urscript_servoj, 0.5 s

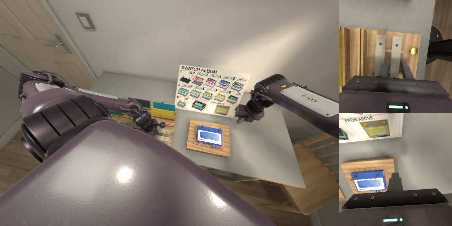R joints 92 1 -126 53 -61 22 121, 595 -58 153, 1 0 -100, 45 -89 1, 0. L joints -14 76 -35 117 -37 -22 38, 274 280 37, 11 -23 -97, -89 -45 0, 33. Torso joints 857. Base. Head 39 58. Camera 109 46 753, 41 33 -85, 62 -78 0
servoj([1.6013, 0.0211, -2.1985, 0.9262, -1.0570, 0.3771, 2.1042]) # right
rq_move(255) # right
servoj([-0.2502, 1.3237, -0.6148, 2.0383, -0.6477, -0.3818, 0.6677]) # left
rq_move(179) # left
set_torso([0.857])
set_base([0.000, 0.000, 0.0000])
set_head([0.6744, 1.0139])

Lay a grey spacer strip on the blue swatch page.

servoj([1.6010, 0.0206, -2.1989, 0.9248, -1.0571, 0.3779, 2.1037]) # right
servoj([-0.2448, 1.2944, -0.6235, 2.0082, -0.6457, -0.3844, 0.6417]) # left
rq_move(255) # left
set_base([0.000, 0.000, 0.0001])
